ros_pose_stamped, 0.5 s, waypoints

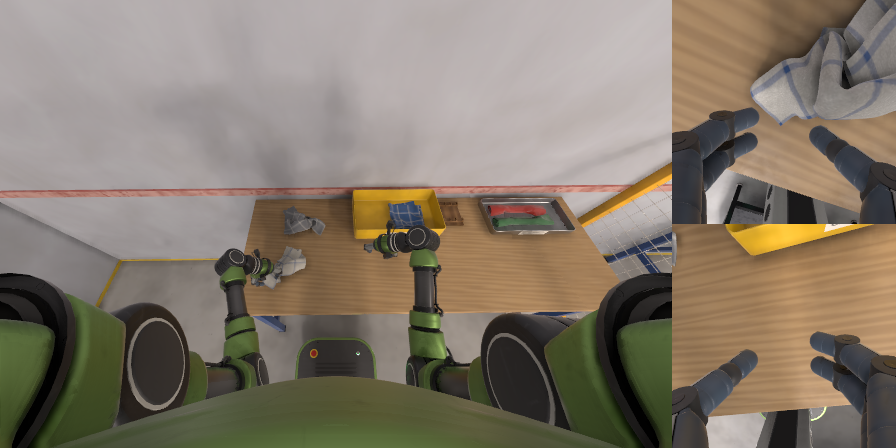R 461 -160 202, 24 9 -97, -8 -99 -11, 43, tips 0 -31 146, 12 30 146, -12 30 147. L 398 278 70, -1 2 -100, 32 -95 -2, 42, tips 0 30 145, 12 -29 147, -12 -29 146. Base. Head 0 58. Camera 101 0 978, 53 0 -85, 0 -100 0
right_pose: {position: {x: 0.4606, y: -0.1597, z: 0.2018}, orientation: {x: -0.991, y: 0.048, z: -0.118, w: 0.049}}
right_gripper: {position: 0.0433}
right_thumb: {thumb_x: 0.0000, thumb_y: -0.0308, thumb_z: 0.1458}
right_index: {index_x: 0.0115, index_y: 0.0296, index_z: 0.1465}
right_middle: {middle_x: -0.0115, middle_y: 0.0296, middle_z: 0.1468}
left_pose: {position: {x: 0.3980, y: 0.2778, z: 0.0700}, orientation: {x: -0.986, y: -0.164, z: 0.001, w: 0.009}}
left_gripper: {position: 0.0420}
left_thumb: {thumb_x: 0.0000, thumb_y: 0.0300, thumb_z: 0.1454}
left_index: {index_x: 0.0115, index_y: -0.0287, index_z: 0.1467}
left_middle: {middle_x: -0.0115, middle_y: -0.0294, middle_z: 0.1463}
base: {forward: 0.0000, left: 0.0000, turn_left: 0.000}
head: {pan: -0.001, tilt: 1.014}

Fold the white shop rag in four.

right_pose: {position: {x: 0.4605, y: -0.1596, z: 0.2019}, orientation: {x: -0.991, y: 0.048, z: -0.119, w: 0.049}}
right_gripper: {position: 0.0436}
right_thumb: {thumb_x: 0.0000, thumb_y: -0.0312, thumb_z: 0.1457}
right_index: {index_x: 0.0115, index_y: 0.0297, index_z: 0.1465}
right_middle: {middle_x: -0.0115, middle_y: 0.0297, middle_z: 0.1468}
left_pose: {position: {x: 0.3967, y: 0.2773, z: 0.0172}, orientation: {x: -0.992, y: -0.123, z: 0.003, w: 0.009}}
left_gripper: {position: 0.0383}
left_thumb: {thumb_x: 0.0000, thumb_y: 0.0287, thumb_z: 0.1451}
left_index: {index_x: 0.0115, index_y: -0.0275, index_z: 0.1465}
left_middle: {middle_x: -0.0115, middle_y: -0.0270, middle_z: 0.1460}
base: {forward: -0.0001, left: 0.0001, turn_left: 0.000}
